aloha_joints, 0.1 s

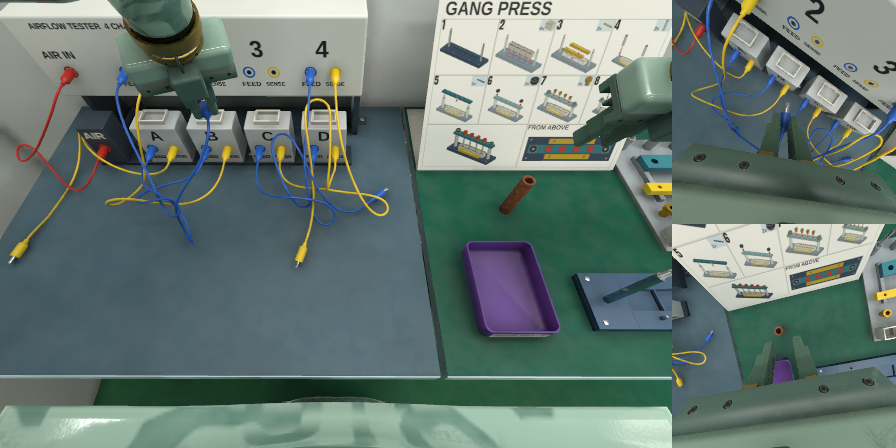R joints 129 75 -115 125 -124 89 -156, 466 -340 212, 35 0 -94, 0 -100 0, 26. L joints 118 39 -107 109 -127 98 -118, 531 189 204, 30 13 -94, 36 -93 -1, 12. Torso joints 288. Base. Head 0 59. Camera 154 0 508, 51 0 -86, 0 -100 0
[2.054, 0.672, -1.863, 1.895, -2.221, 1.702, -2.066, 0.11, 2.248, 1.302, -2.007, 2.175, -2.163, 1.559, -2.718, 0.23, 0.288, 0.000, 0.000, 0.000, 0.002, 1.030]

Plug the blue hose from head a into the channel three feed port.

[2.023, 0.607, -1.843, 1.796, -2.186, 1.615, -2.211, 0.00, 2.247, 1.303, -2.007, 2.174, -2.162, 1.558, -2.719, 0.23, 0.288, 0.000, 0.000, 0.000, 0.002, 1.029]
